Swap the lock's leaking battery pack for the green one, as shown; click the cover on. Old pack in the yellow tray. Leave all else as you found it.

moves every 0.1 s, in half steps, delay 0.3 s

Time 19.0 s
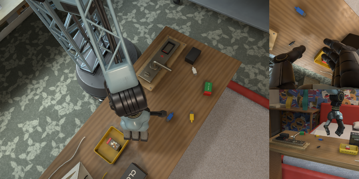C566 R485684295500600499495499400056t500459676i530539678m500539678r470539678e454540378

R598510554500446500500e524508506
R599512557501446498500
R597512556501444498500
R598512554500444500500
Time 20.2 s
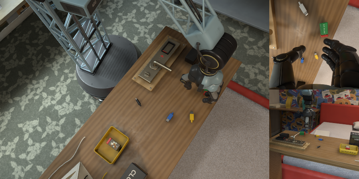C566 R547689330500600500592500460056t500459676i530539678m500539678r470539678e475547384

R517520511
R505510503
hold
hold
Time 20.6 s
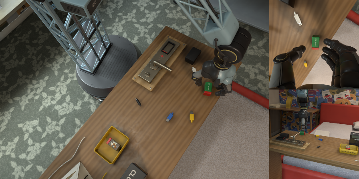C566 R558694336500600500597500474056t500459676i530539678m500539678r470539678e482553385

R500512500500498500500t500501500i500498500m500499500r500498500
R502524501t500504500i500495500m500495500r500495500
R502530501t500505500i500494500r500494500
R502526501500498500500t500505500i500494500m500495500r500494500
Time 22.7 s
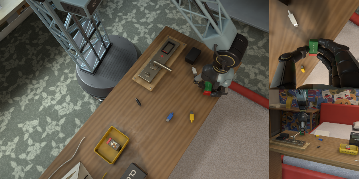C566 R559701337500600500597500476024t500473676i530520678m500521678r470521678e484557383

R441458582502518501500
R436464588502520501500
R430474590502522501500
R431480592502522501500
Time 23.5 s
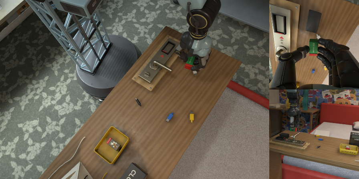C566 R538685365501600500589499455024t500474675i530520678m500521678r470521678e471530404

R448504570502514501500
R460512556501510503500
R475516534
R488518518
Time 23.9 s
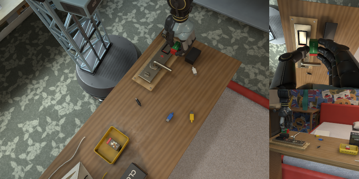C566 R524683384501600500582499442024t500474675i530520678m500521678r470521678e465520416

R494512506
hold
hold
R500514500500502500500
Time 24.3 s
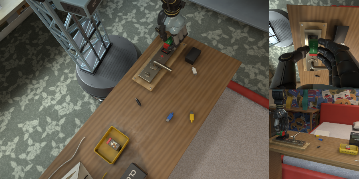C566 R518686392500600500579500439024t500474675i530520678m500521678r470521678e465518420

R500528500500504500500
R500530500
R500524500
R500520500501500498500
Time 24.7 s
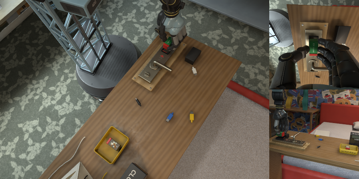C566 R518688392500600500579500438024t500474675i530520678m500521678r470521678e466519419

R500520500
R500516500
R500518500
R502518501
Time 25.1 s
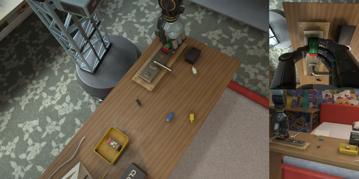C566 R518694392500600500578500437024t500474675i530520678m500521678r470521678e470522417

hold
hold
R502506501
R502498501
R502494501
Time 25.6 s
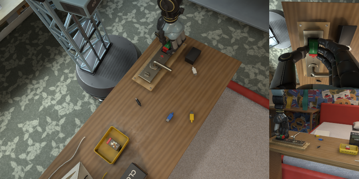C566 R518694392500600500578500437024t500473675i530520678m500520677r470520678e470523416

R502492501
hold
hold
R502498501t500512496i500493498m500495498r500493498
R502500501t500500499i500499500m500499500r500499500
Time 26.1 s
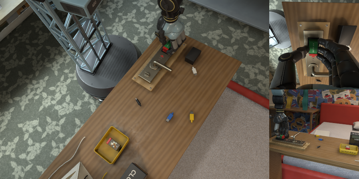C566 R518694392500600500578500437024t500473676i530520678m500521678r470520678e470522417

Rt500499500i500501500m500501500r500501500
hold
Rt500501500i500501500m500501500r500501500
Rt500499500i500501500m500501500r500501500
Rt500496500i500505500m500505500r500505500
Ri500504500m500504500
R500496500t500499500i500502500m500502500r500502500
R498484499t500497500i500506500m500505500r500506500e486492501
R504472497t500494500i500509500m500508500r500508500e479486505
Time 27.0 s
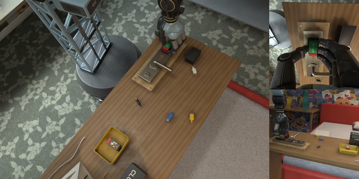C566 R518694392500600500578500437031t500469676i530523678m500523678r470523678e470522417

R518464492t500490500i500512500m500511500r500511500e484488509
R538468484t500489500i500512500m500512500r500511500e495496504
R562478475500498500500t500488500i500512500m500512500r500512500e515510494
R579490468500496500500t500488500i500511500m500511500r500511500e532524483
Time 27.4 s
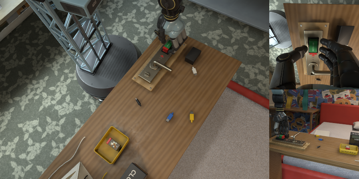C566 R518691392500600500578500437041t500465676i530530678m500530678r470530678e467521417

R588506468t500492500e547536478
R584520471500496500500t500497500e552544476
R573528476m500502500e550544480
R554532484498498499500e541538484
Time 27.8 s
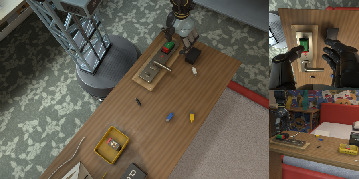C566 R530686388500600500579500438068t500452676i530544678m500544678r470544679e470522416

R533530491
R514524496
R505512498
hold
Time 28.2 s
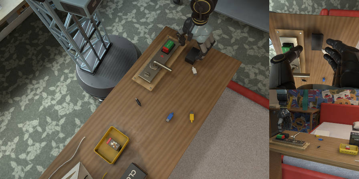C566 R545691383500600501580501440075t500449676i530548678m500548678r470547679e480531412

hold
hold
R500516500t500502500i500497500m500498500r500497500
R500532500500498500500t500505500i500495500m500495500r500495500
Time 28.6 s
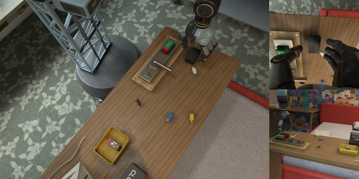C566 R547694382500600500580500440075t500449676i530548678m500548678r470547679e482534411

R500542500
R500540500t500505500i500495500m500495500r500495500
R500532500t500505500i500495500m500495500r500495500
R500522500t500505500i500495500m500495500r500494500
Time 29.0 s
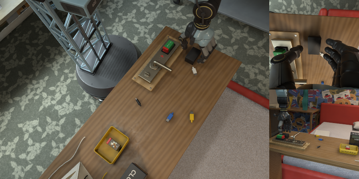C566 R547697382500600500580500440072t500451676i530545678m500546678r470545679e484536410

Rt500505500i500495500m500495500r500494500
Rt500505500i500494500m500495500r500494500
Rt500505500i500494500m500495500r500494500
Rt500505500i500494500m500495500r500494500
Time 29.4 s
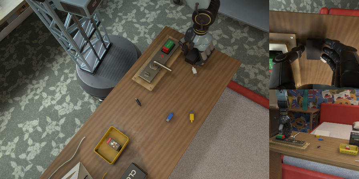C566 R547704382500600500580500440060t500456676i530540678m500540678r470539679e487540408

Rt500505500i500494500m500495500r500494500
Rt500506500i500494500m500495500r500494500
Rt500501500i500499500m500495500r500499500
Ri500500499m500495500r500499499
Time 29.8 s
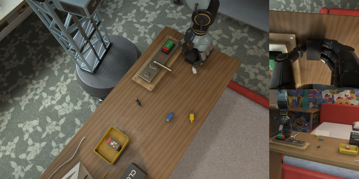C566 R547705382500600500580500440049t500462676i530533678m500534678r470532679e488540408

Rt500507498i500496498m500498499r500495498
Rt500516495i500491497m500495498r500490497
Rt500525493i500487497m500490497r500487497
R500488500t500525492i500486497m500489497r500486496
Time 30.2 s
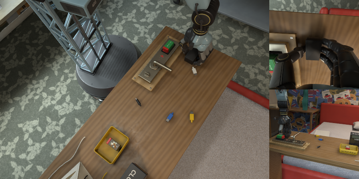C566 R547704382500600500580500440044t500462677i530531678m500530678r470530679e487540408

R499472502m500488497
R494452503
R484438507
R465434517
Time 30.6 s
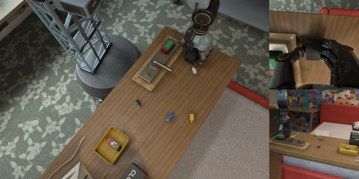C566 R547703382500600500580500440042t500465676i530530678m500530678r470529678e487539408

R443438526
R420450529
R406462530502498501500
R407476529
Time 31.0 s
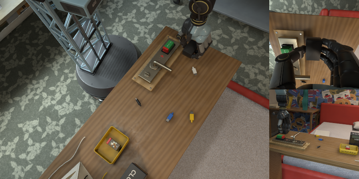C566 R542691385501600500580499441042t500465676i530530678m500530678r470529678e480531413

R420488525
R446510516
R470532509
R489538503
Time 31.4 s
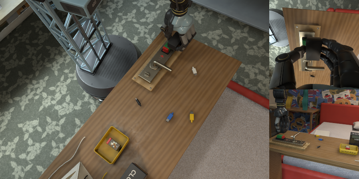C566 R524684391501600500581499441042t500465676i530530678m500530678r470529678e466520418

R497532501
R500516500
hold
R500500500
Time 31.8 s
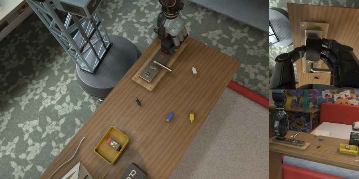C566 R518689392500600500581500441042t500465676i530530678m500530678r470529678e465520418

hold
hold
R500504500
R500508500
R500512500
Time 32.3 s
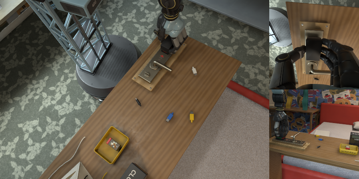C566 R518691392500600500581500441042t500465676i530530678m500530678r470529678e467521417

R500514500
R500510500
hold
hold
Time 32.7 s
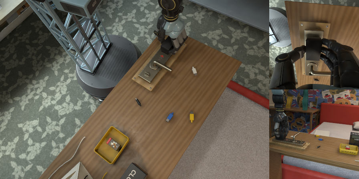C566 R518693392500600500581500441042t500465676i530530678m500530678r470529678e468522416

R500506500
R500514500
R500518500
R500516500
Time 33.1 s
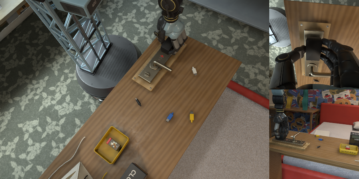C566 R518694392500600500581500441042t500465676i530530678m500530678r470529678e469522416

R500518500
R500520500
hold
R500518500
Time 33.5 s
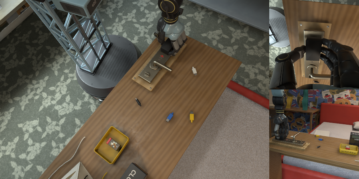C566 R518696392500600500581500441041t500464675i530530678m500529678r470529678e471524415

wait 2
R500508500
R500498500
R500496500
R500494500
hold
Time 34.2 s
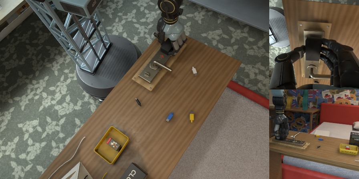C566 R518696392500600500581500441041t500464675i530529678m500529677r470528678e471524415

hold
R500498500t500513497i500493498m500495498r500493498
R500500500t500501500i500499500m500499500r500499500
Rt500499500i500501500m500501500r500501500
hold
Rt500500499i500501500m500501500r500501500
Rt500499500i500501500m500501500r500501500
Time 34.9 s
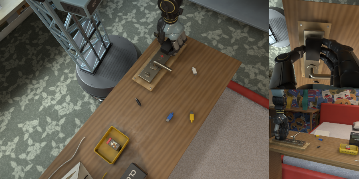C566 R518696392501600500581500441044t500462676i530530678m500530678r470529678e470523415

Rt500496500i500505500m500505500r500505500
Rt500496500i500504500m500504500r500504500
Rt500497500i500504500m500504500r500504500
R500494500t500498500i500504500m500504500r500505500
R500480500t500495500i500507500m500507500r500508500
R500460500t500492500i500509500m500509500r500510500
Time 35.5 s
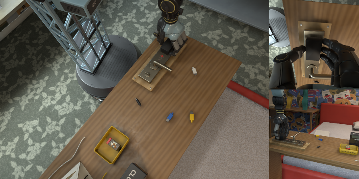C566 R518696392500600500581500441052t500459676i530535678m500534678r470534678e470524415

R499442502t500491500i500510500m500510500r500510500
R500424500t500494500
R500408500t500498500
R500404500
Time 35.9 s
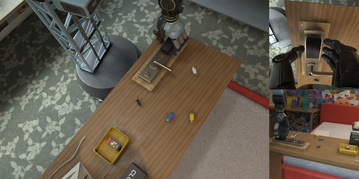C566 R518692392500600500581500441063t500454676i530541678m500541678r470541678e468521417

R500410500
R500426500
R500442500
R500464500
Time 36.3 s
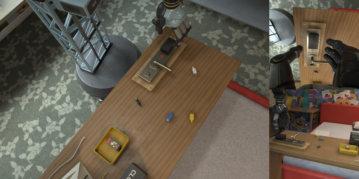C566 R518674392501600500581499441075t500449676i530548678m500548678r470548678e455513425

R503484499
hold
hold
hold
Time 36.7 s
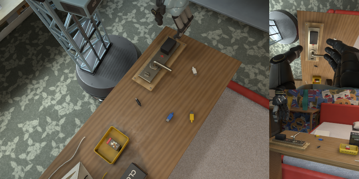C566 R518661392501600500581500441075t500449676i530548678m500548678r470548678e448508430

hold
hold
hold
hold
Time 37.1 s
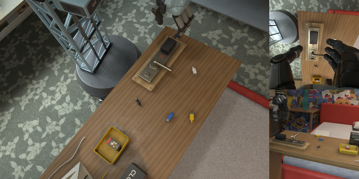C566 R518661392500600500581500441075t500449676i530548678m500548678r470548678e448508430

hold
hold
hold
hold
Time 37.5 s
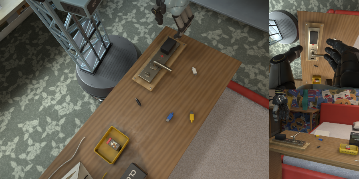C566 R518661392500600500581500441075t500449676i530548678m500548678r470548678e448508430

hold
